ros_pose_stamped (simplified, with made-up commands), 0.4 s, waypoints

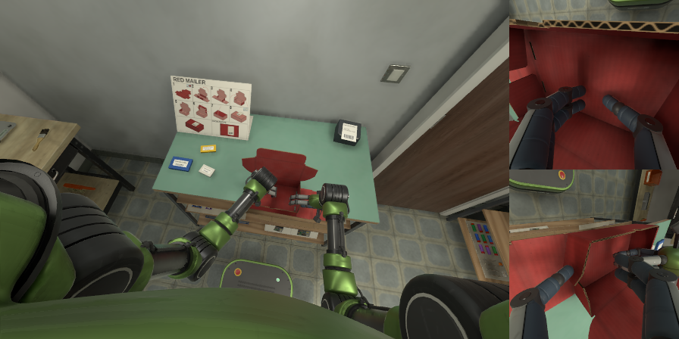R 438 -126 72, 12 63 -77, -9 78 62, 59, tips 0 -39 145, 12 38 147, -12 37 146. L 483 10 28, 19 -39 -90, 6 92 -39, 24, tips 0 21 145, 12 -20 147, -12 -20 147. Base. Camera 93 9 935, 49 8 -87, 17 -99 0
right_pose: {position: {x: 0.4381, y: -0.1256, z: 0.0716}, orientation: {x: -0.021, y: 0.940, z: 0.332, w: 0.072}}
right_gripper: {position: 0.0590}
right_thumb: {thumb_x: 0.0000, thumb_y: -0.0387, thumb_z: 0.1452}
right_index: {index_x: 0.0115, index_y: 0.0375, index_z: 0.1467}
right_middle: {middle_x: -0.0115, middle_y: 0.0371, middle_z: 0.1463}
left_pose: {position: {x: 0.4831, y: 0.0099, z: 0.0276}, orientation: {x: 0.009, y: 0.975, z: -0.199, w: 0.098}}
left_gripper: {position: 0.0237}
left_thumb: {thumb_x: 0.0000, thumb_y: 0.0209, thumb_z: 0.1453}
left_index: {index_x: 0.0115, index_y: -0.0202, index_z: 0.1469}
left_middle: {middle_x: -0.0115, middle_y: -0.0197, middle_z: 0.1468}
base: {forward: 0.0000, left: 0.0000, turn_left: 0.000}

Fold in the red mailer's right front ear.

right_pose: {position: {x: 0.4246, y: -0.0642, z: 0.0687}, orientation: {x: -0.098, y: 0.930, z: 0.354, w: 0.022}}
right_thumb: {thumb_x: 0.0000, thumb_y: -0.0390, thumb_z: 0.1462}
right_index: {index_x: 0.0115, index_y: 0.0373, index_z: 0.1467}
right_middle: {middle_x: -0.0115, middle_y: 0.0375, middle_z: 0.1464}
left_pose: {position: {x: 0.4804, y: 0.0125, z: 0.0149}, orientation: {x: 0.010, y: 0.975, z: -0.199, w: 0.097}}
left_gripper: {position: 0.0519}
left_thumb: {thumb_x: 0.0000, thumb_y: 0.0497, thumb_z: 0.1491}
left_index: {index_x: 0.0115, index_y: -0.0196, index_z: 0.1469}
left_middle: {middle_x: -0.0115, middle_y: -0.0204, middle_z: 0.1468}
base: {forward: 0.0007, left: 0.0001, turn_left: 0.000}
